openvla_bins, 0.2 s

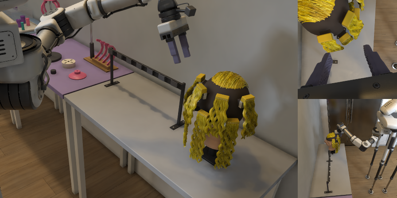R 108 -139 954, 30 92 27, -54 39 -74, 60. Base. Camera 739, 6 -86 -50

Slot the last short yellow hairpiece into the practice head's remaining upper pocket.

done
